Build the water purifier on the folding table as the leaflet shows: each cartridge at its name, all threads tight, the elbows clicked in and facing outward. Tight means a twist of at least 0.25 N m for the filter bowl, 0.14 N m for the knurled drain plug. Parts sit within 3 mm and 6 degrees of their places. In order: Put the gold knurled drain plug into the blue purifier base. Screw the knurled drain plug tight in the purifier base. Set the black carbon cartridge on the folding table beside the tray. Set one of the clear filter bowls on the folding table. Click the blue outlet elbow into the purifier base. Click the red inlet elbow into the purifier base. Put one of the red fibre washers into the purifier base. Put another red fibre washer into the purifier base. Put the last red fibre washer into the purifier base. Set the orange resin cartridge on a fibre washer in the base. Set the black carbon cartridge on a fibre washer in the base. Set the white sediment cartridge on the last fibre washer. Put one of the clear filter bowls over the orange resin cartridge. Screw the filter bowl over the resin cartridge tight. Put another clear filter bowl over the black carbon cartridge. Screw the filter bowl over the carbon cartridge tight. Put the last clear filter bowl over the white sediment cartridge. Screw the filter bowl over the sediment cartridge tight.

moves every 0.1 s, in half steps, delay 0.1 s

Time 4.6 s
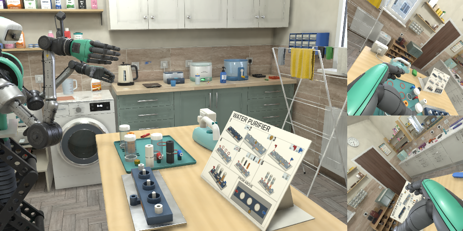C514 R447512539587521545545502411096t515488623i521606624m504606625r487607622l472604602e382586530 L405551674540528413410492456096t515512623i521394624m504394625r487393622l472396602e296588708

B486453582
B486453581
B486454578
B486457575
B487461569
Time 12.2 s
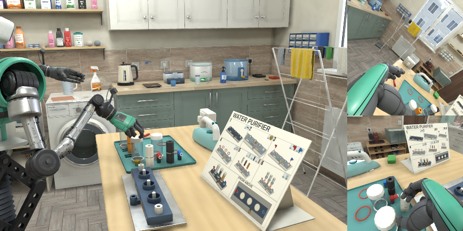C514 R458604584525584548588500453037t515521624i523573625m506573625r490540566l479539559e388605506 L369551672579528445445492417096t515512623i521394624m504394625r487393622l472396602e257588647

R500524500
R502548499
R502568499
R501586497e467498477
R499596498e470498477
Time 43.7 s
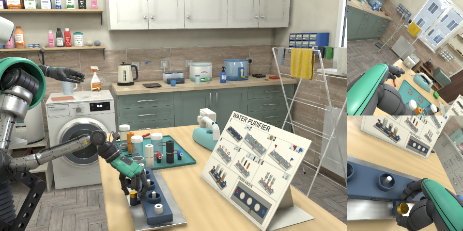C514 R465629497499600499599501489033t515523624i524571626m506571625r490541566l479539559e360597485 L369551672579528445445492417096t515512623i521394624m504394625r487393622l472396602e257588647

R500500500501390497500i499500500
R502498499501390497500
R503498501502390499500
R503498501502390499500
R501498502502390499500
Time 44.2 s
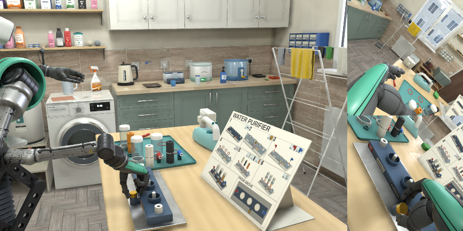C514 R465629497500600499564501577033t515523624i523571625m506571625r490541566l479539560e368581470 L369551672579528445445492417096t515512623i521394624m504394625r487393622l472396602e257588647

R501498502502390499500
R501498502500388500500
R501496502500388500500
R501496502498390501500
R500498500498390501500
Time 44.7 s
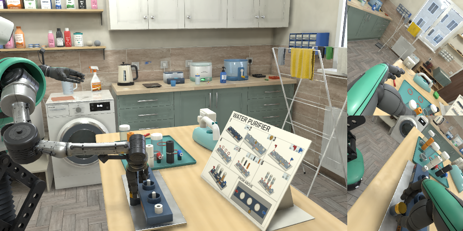C514 R465629497501600500471500596033t515523624i523571625m506571625r490541566l479539560e392574471 L369551672579528445445492417096t515512623i521394624m504394625r487393622l472396602e257588647

R500498500498390501500t500504500i500496500m501497500
R499496498498390501500t500505500i500495500m501496500e571452528
R499496498498402501500t500505500i500495500m500496500
R499496498498442501500t500505500i500495500m500495500
R500498500t500504500i500499500m500495500
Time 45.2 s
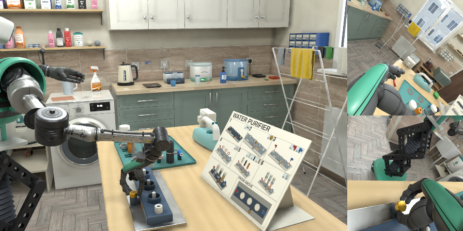C514 R465628497500600500406500535023t515528624i523566626m506567625r490541566l479539560e411563477 L369551672579528445445492417096t515512623i521394624m504394625r487393622l472396602e257588647

Rt500499500m500495500
R500500500500500500500m500495500
Rt501503499i500497499m500499500
R500500500500512500500t502514497i499492498m500495498r500500498l500500498
R502500499500550500500t502521494i499489497m499492496r500500497l501500497
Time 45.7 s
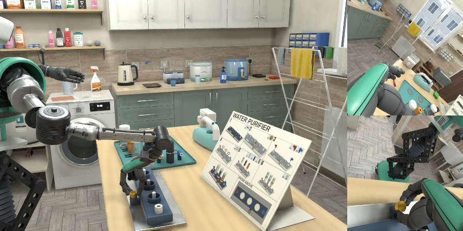C514 R465628497500600500406500533020t515529624i524566626m507562626r490541566l479539560e412562478 L369551672579528445445492417096t515512623i521394624m504394625r487393622l472396602e257588647

R500500500501584502500t503524492i498487496m499490495e461530482
R500500500503600501500t503524491i498486495r500500497l501501497
R498500501502602499500t504527489i498485495m500491496r500500497
R496500502502604499500t505530487i498483494m500490495r500500497l500500498e417540472
R496500502501604502500t506532486i497483494m500489495r500500497l500500498
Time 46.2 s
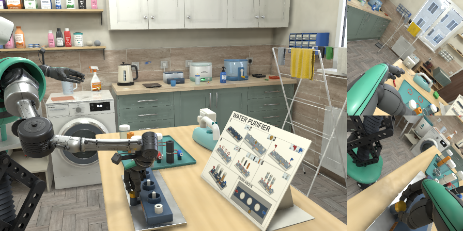C514 R465629496500600500447500585015t513531624i524564625m506559624r490541561l479540555e401570474 L369551672579528445445492417096t515512623i521394624m504394625r487393622l472396602e257588647

R496500502501604502500l500500498
R497502504502604499500t509533486r500501497l500501498
R496502505502604499500l500501498
R496502505503602501500
R497502506503602501500t510533485r499501499l500501499
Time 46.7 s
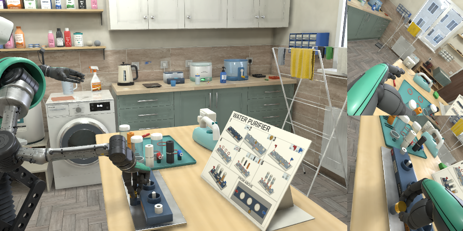C514 R465629496500600499546500589015t511531624i525563625m506559624r491541557l479541552e377579470 L369551672579528445445492417096t515512623i521394624m504394625r487393622l472396602e257588646

R498502508502596499500
R498502508502580499500
R498502510503562501500
R498502510501554502500t511533486r500501499
R500502509500552500500
